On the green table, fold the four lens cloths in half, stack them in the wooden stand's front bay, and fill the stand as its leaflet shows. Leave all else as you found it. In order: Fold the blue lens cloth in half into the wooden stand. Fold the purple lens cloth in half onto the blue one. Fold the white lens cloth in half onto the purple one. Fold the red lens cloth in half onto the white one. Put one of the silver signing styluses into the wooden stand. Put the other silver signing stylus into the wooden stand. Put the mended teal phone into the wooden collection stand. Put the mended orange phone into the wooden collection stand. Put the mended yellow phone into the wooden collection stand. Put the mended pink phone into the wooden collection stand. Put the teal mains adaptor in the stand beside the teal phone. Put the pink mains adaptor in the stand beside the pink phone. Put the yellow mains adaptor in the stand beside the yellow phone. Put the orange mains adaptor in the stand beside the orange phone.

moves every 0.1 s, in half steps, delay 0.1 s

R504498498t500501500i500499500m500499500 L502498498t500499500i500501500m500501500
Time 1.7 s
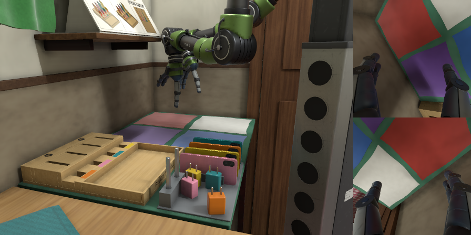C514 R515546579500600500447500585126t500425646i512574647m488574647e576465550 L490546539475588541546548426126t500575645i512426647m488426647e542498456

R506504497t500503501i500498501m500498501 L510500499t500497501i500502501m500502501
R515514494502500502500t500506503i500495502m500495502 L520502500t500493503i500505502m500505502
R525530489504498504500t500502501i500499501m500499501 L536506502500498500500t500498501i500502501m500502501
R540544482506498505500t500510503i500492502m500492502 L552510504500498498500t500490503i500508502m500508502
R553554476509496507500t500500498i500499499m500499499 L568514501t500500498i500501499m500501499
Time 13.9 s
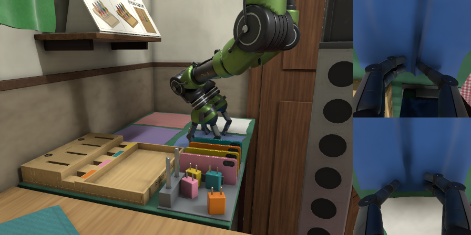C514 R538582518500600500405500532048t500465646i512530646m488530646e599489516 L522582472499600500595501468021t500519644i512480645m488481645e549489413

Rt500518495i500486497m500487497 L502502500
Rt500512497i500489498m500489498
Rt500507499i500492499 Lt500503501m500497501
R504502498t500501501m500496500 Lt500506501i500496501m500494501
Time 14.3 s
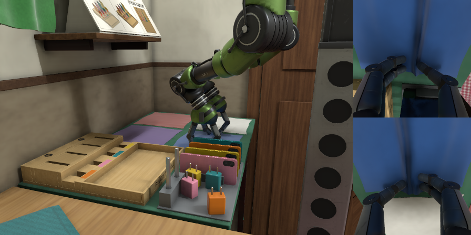C514 R538582518500600500405500532021t500480642i512518644m488520644e598489516 L522582472500600500595500468022t500519644i512480646m488481646e549489413

Rt500499502i500499501m500498501 Lt500509501i500493501m500492501
R502504500t500498502i500501501m500499501 Lt500510501i500492501m500491501
Rt500497501m500499501 Lt500509501i500492501m500491501
Rt500498501i500501501 Lt500508501i500493501m500492501
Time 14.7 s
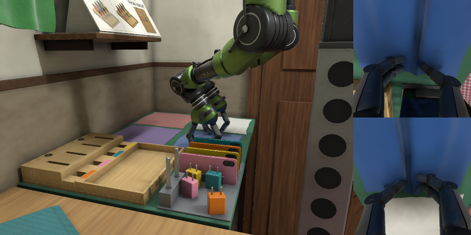C514 R538582518500600500405500532022t500479644i512517645m488519645e598489516 L522582472500600500595501468033t500525645i512475646m488476646e549489413

Rt500498501i500502501m500500501 Lt500507501i500493501m500492501
Rt500497501m500501501 Lt500507501m500493501
Ri500503501 Lt500499500i500501500m500500501
R502504498t500496501i500505501m500504501 Lt500491498i500507499m500507499
Ri500508502m500506502 Lt500483495i500514497m500513497
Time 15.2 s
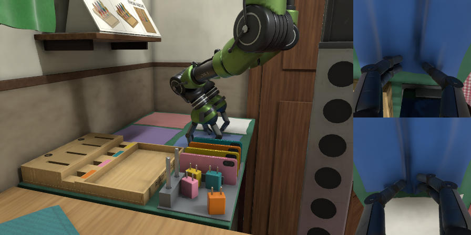C514 R538582518500600500405500532022t500478644i512517645m488519645e598489516 L522582472500600500595501468038t500528645i512473646m488473646e549489413

Rt500495502m500507502 Lt500479493i500517495m500517495
Ri500509502m500507502 Lt500487496i500512497m500514497
R502504500t500495502i500509502m500508502 Lt500496501i500505500m500506500
Rt500494501i500510502m500509502 L500500500t500517507i500488504m500488504
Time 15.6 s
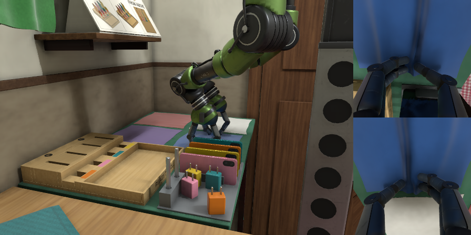C514 R538582518500600500405500532026t500477645i512521645m488520645e598489516 L522582472499600500595501468004t500509639i512488642m488488642e549489413

R502504500t500493501i500509502m500509502 Lt500522507i500486504m500486504
R500500500t500493501i500509502m500509502 L500500500t500518504m500487503
Ri500509502m500509502 L502502498t500514503i500491502m500490502
Rm500509502 Lt500512502i500494501m500492501
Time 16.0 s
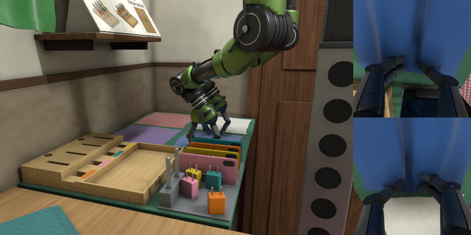C514 R538582518500600500405500532036t500472646i512525646m488524646e599489516 L522582472499600501595501468028t500523645i512477646m488478646e549489413

Rt500501500 Li500494501
Rt500503499i500506501 Lt500509501m500494501
Ri500501500m500501500 Lt500509501
Rt500507498i500495499m500495499
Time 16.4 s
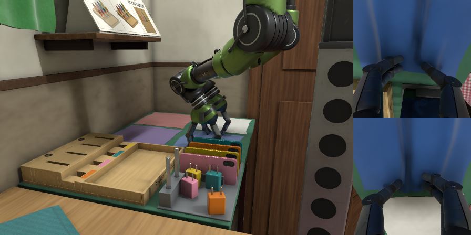C514 R538582518500600500405500532038t500472645i512527647m488526647e599489516 L522582472500600500595501468039t500529646i512474647m488473646e549489413

Rt500510497i500491498m500491498 Lt500504501m500498501
Rt500510497i500491498m500491498 Lt500501501
Rt500506499 Lt500500501m500499501
Rt500501501i500497500m500497500 Lt500499500i500498500
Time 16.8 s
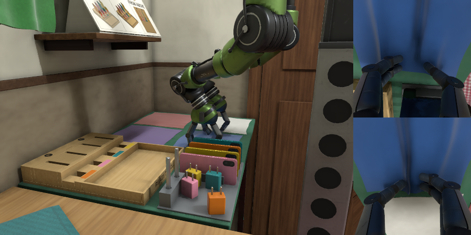C514 R538582518500600500405500532021t500481643i512520645m488519645e598489516 L522582472500600500595501468042t500532646i512473647m488472647e549489412

Lt500498500i500499500
Rt500498501i500500501m500500501 Lt500497500m500500501
Rt500498501i500501501 Lt500496500
Rt500504499i500496499m500496499 Lt500495500i500501500m500501501
R502502498t500514495i500489497m500489497 Lt500495499i500502500
R502504498t500523489i500481493m500482493 L500504498t500494499m500502500
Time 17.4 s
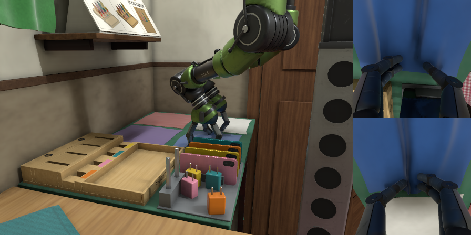C514 R538582518500600500405500532017t500482644i512517645m488517645e598489516 L522582472500600500595501468040t500530646i512473647m488472647e549489413

Rt500520490i500483493m500483493
R500504500t500514494i500487495m500486495 L502502498t500498500m500502500
hold
Lt500501500
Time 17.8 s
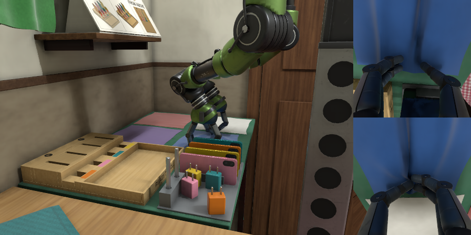C514 R538582518500600500405500532000t500495639i512506642m488508643e598489516 L522582472499600500595501468034t500525646i512474647m488473647e549489412

Rt500513494i500488495m500486494 L502504498m500502500
hold
Lt500501500m500503500
hold
Rm500486494
hold
R502504500
Ri500488495 Lm500503500
Rt500514493
hold
R502504500i500488494m500486493
Rt500515493m500485493 Lt500501500
Ri500487494 Lm500504499
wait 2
R502504500t500515492
Rm500484493
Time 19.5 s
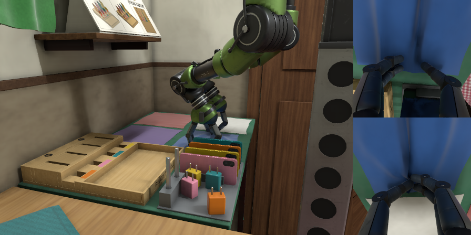C514 R538582518500600500405500532000t500495640i512506644m488507644e598489516 L522582472499600501595501468034t500527645i512475646m488476646e549489413

hold
Lm500501500
R502504500
Ri500486494 L504504498
hold
Rt500516492i500486493
R502504500m500484492 Lm500500501
hold
hold
hold
hold
Lm500499500
L502502498
hold
R502502500 L502504498
R502504500
hold
Li500501500
hold
Lm500499501
Lm500498501
L502502498
hold
L502504498
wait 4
Li500502500
Lm500497501
hold
hold
hold
L502502498
Lt500499500
hold
L502504498
hold
hold
L502502498
Lt500501500m500496501
hold
L502504498
hold
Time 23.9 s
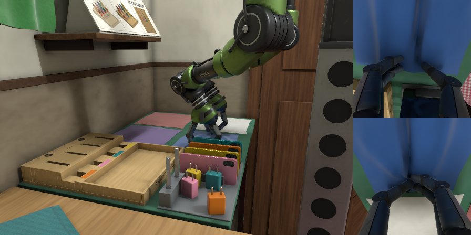C514 R538582518500600500405500532000t500495641i512505644m488507645e599489516 L522582472499600501595501468035t500527645i512475647m488474647e549489412

hold
L502502498
hold
hold
hold
L500504498
hold
Lm500497501
L502502498
hold
hold
hold
L500504498
hold
hold
L502502498
hold
Li500499500
hold
L500504498m500498501
hold
hold
L500502498
hold
Lt500499500
hold
L502504498
hold
hold
L500502498
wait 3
L502504498
hold
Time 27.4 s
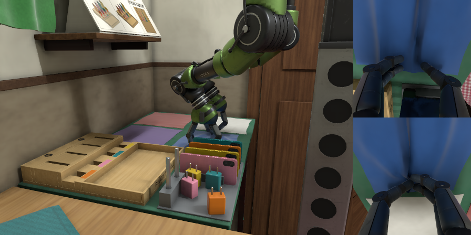C514 R538582518500600500405500532000t500495641i512505644m488507645e599489516 L522582472499600501595501468034t500526645i512475646m488475647e549489412

hold
L500502498
hold
hold
hold
L502504498
hold
L502502498
hold
hold
L500504498
hold
hold
L502502498
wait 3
L500504498
Lm500498500
hold
L500502498
hold
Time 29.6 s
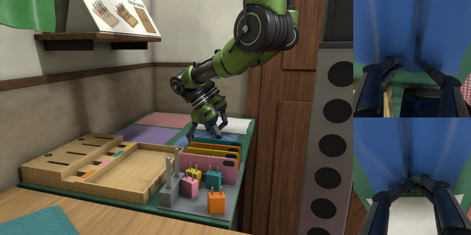C514 R538582518500600500405500532000t500495641i512505644m488507645e599489516 L522582472499600501595501468035t500526645i512475646m488474646e549489412

Lt500501500
hold
L502504498
hold
hold
L500502498m500499501
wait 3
L502504498
hold
hold
L502502498m500498501
Li500498500
Li500498501
hold
L500504498
Lm500499501
hold
L500502498
hold
hold
L502504498
hold
hold
L500502498
hold
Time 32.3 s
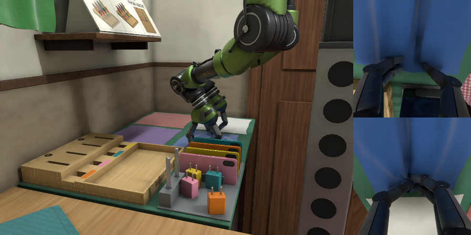C514 R538582518500600500405500532000t500495641i512505644m488507645e599489516 L522582472499600501595501468035t500527645i512474647m488474647e549489412

hold
Li500499500
L502504498
hold
L502502498
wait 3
L500500500500500500500
Li500500499
hold
Lm500498500
hold
Li500500501
hold
hold
Lt500505500i500495500m500493500
Lm500492500
Lm500492500
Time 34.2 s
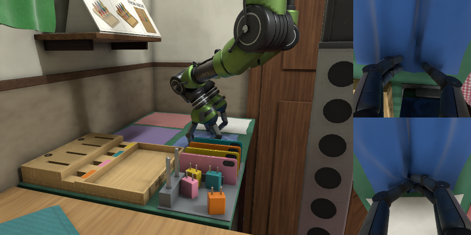C514 R538582518500600500405500532000t500495641i512505644m488507645e599489516 L522582472499600500595501468042t500530645i512471647m488471647e549489412

Li500498500
hold
hold
Lt500495500i500505500m500503500
Lm500504500
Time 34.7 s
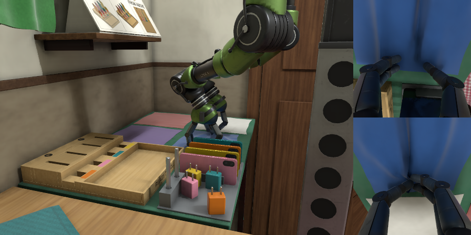C514 R538582518500600500405500532000t500495641i512505644m488507645e599489516 L522582472499600501595501468045t500531645i512470647m488467646e549489412

L502502500t500495500i500505500m500505500
Lt500495500i500505500m500505500
Lt500495500i500505500m500505500
Lt500495500i500505500
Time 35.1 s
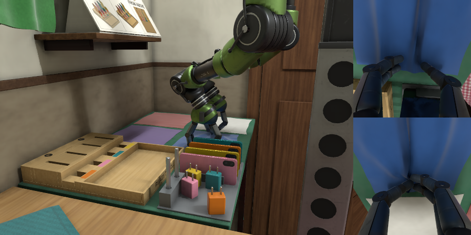C514 R538582518500600500405500532000t500495641i512505644m488507645e599489516 L522582472499600501595501468035t500525645i512476647m488470647e549489412

L502504498t500495500i500505500m500505500
Lt500495500i500505500m500505500
Lt500495500i500505500
L504502498t500495500i500506500m500505500
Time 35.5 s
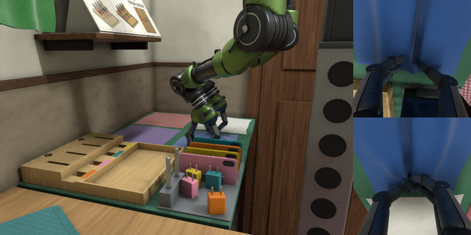C514 R538582518500600500405500532000t500495641i512505644m488507645e599489516 L522582472498600501595502468027t500519645i512479647m488471647e549489412

Lt500495500i500506500m500506500
Lt500495500i500502499
Lt500495500m500506500
Lt500495500m500506500
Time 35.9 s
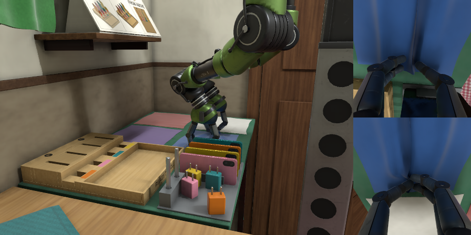C514 R538582518500600500405500532000t500495641i512505644m488507645e599489516 L522582472499600501595502468019t500513646i512480647m488476647e549489412

Lt500495500
Lt500495500m500502499
Lt500495500
Lt500495500
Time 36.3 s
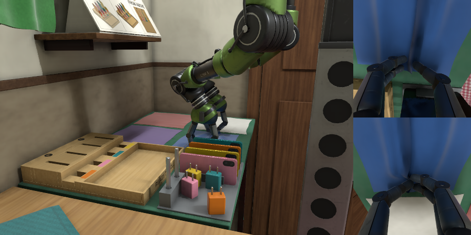C514 R538582518500600500405500532000t500495641i512505644m488507645e599489516 L522582472499600501595502468012t500508646i512481646m488476647e549489412

Lt500495500m500501500
Lt500494500
Lt500493497i500505499m500505499
Rt500516491 Lt500483491i500514496m500515496
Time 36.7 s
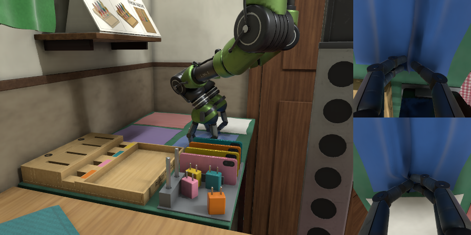C514 R538582518500600500405500532000t500495641i512505644m488507645e599489516 L522582472499600501595501468007t500503646i512482646m488476647e549489412

Lt500476484i500521492m500522492
Lt500479485i500520492m500522492
L502502498t500481487
hold
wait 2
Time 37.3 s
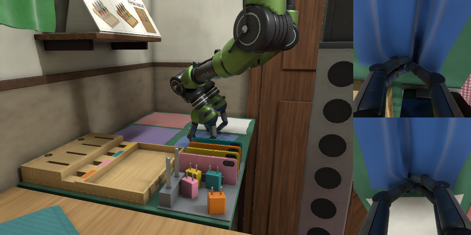C514 R538582518500600500405500532000t500495641i512505644m488507645e599489516 L522582472499600501595501468000t500497642i512486645m488485644e549489413

L502502498
L502504498
hold
L502502498
Lm500515494
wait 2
Lt500483488
Lt500498496i500507497m500505498
Lt500524503i500488501m500488502
Lt500537504i500476501m500477502
Lt500537504i500473502m500474502
Lt500535501i500474501m500475501
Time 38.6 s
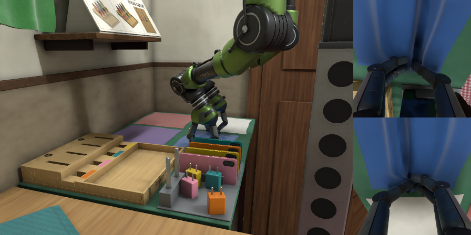C514 R538582518500600500405500532000t500495641i512505644m488507645e599489516 L522582472499600501595501468027t500519645i512475646m488475645e549489412

Lt500528499i500481500m500481500
Lt500522498i500485499m500485500
L502502498t500518498
Li500494499m500493500
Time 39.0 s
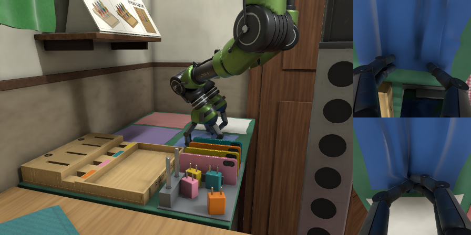C514 R538582518500600500405500532000t500495641i512505644m488507645e599489516 L522582472499600501595501468070t500543644i512455646m488456646e549489413

Lt500494500i500505500m500505500
Lt500478499i500518500m500515500
L502502498t500467494i500526498m500524497
Lt500470493i500524497m500525496
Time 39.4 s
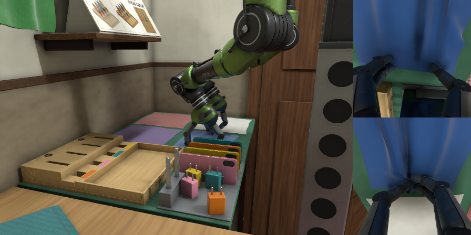C514 R538582518500600500405500532000t500495641i512505644m488507645e599489516 L522582472499600501595502468057t500534644i512461646m488459646e549489412

Lt500483496m500520497
Lt500495501i500508499m500510499
Lt500502504i500502501m500503501
Lt500526507i500486504m500484504
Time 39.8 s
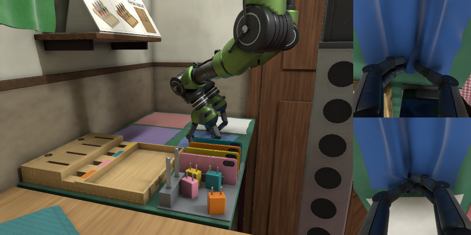C514 R538582518500600500405500532000t500495641i512505644m488507645e599489516 L522582472499600500595501468015t500513640i512480643m488482643e549489413

Lt500528505i500480503m500479503
Li500480502m500479502
Lt500518501i500484501m500483501
Lt500513500i500489500m500487500
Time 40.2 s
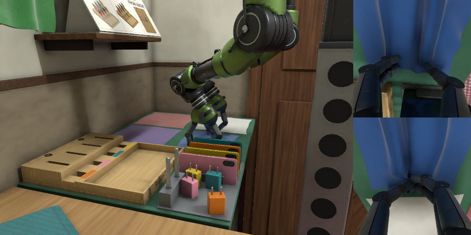C514 R538582518500600500405500532000t500495641i512505644m488507645e599489516 L522582472499600501595501468054t500535645i512464646m488465646e549489413

Lt500511500i500492500
Lt500511500m500492500
hold
Lm500498501
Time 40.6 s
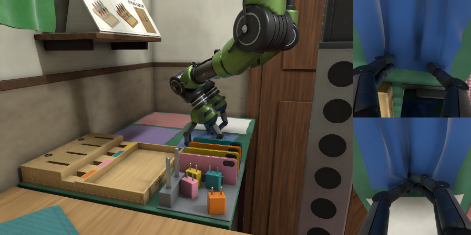C514 R538582518500600500405500532000t500495641i512505644m488507645e599489516 L522582472499600501595501468067t500540645i512457646m488456646e549489413

Lt500509501i500499501m500500501
L504500496i500500501m500501501
L504494496498500498500t500508501i500502501m500502501
L502488496i500503500m500502500
L498484500498500498500t500502500i500503500m500503500
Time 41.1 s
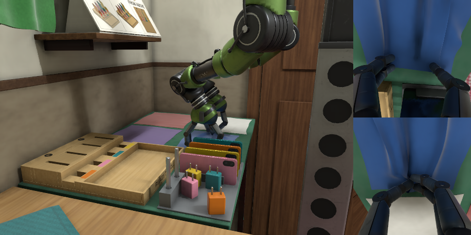C514 R538582518500600500405500532000t500495641i512505644m488507645e599489516 L522581472500600500595500468073t500548646i512458647m488457647e549489413

L494482503t500495500i500503500m500503500
L489488507t500493500i500502500m500503500
L487494507t500493500
L487500507
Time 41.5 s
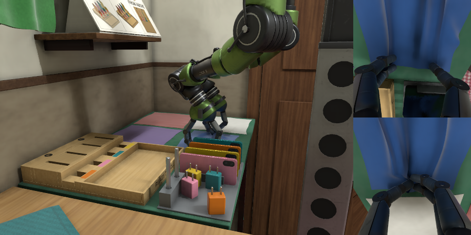C514 R538582518500600500405500532000t500495641i512505644m488507645e599489516 L520579473500600500595500468065t500542646i512460647m488460647e548489413

L489504507
L493508505
L498512502
L500512500
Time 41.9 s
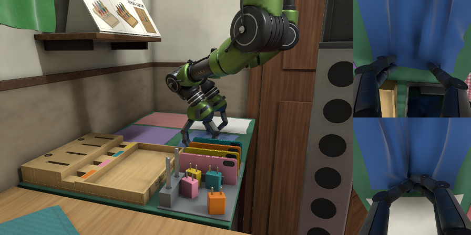C514 R538582518500600500405500532000t500495641i512505644m488507645e599489516 L519580474500600500595499468063t500541646i512460647m488461647e547489415

L500512500
hold
hold
Li500501500
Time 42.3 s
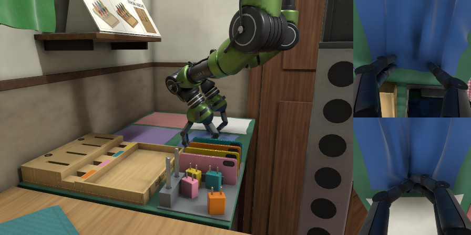C514 R538582518500600500405500532000t500495641i512505644m488507645e599489516 L519582474500600500595500468062t500540646i512461647m488461647e547489416

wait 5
L502504498i500501499
Lm500499499
hold
L502502500
hold
Li500499501m500500501
L502504500
Lt500500499
hold
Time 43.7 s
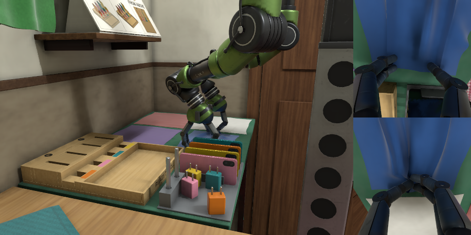C514 R538582518500600500405500532000t500495641i512505644m488507645e599489516 L519582474500600500595500468062t500540646i512462646m488461646e547489416

L502502500
Lm500500501
hold
L500504498
Lt500500501
Li500498500
L502502500
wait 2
L502504500
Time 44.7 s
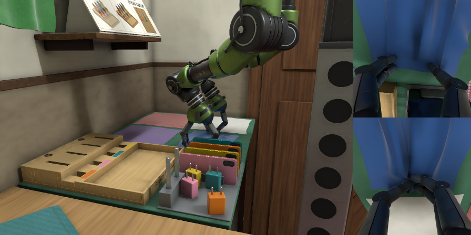C514 R538582518500600500405500532000t500495641i512505644m488507645e599489516 L519582474500600500595500468062t500540646i512461647m488461647e547489416

hold
hold
hold
L502502498
hold
Lt500500499
hold
L500504500i500499500
Li500501500
hold
Lt500500501
L502502498m500499501
hold
Li500499500
L502504500
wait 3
